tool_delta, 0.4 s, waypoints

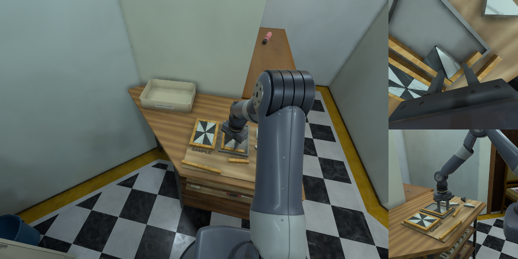R 180 700 512, -1 100 0, 71 1 -71, 47. Base. Camera 750, 0 76 65, 100 0 0

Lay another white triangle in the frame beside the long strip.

R500501496500500500497 B500500500
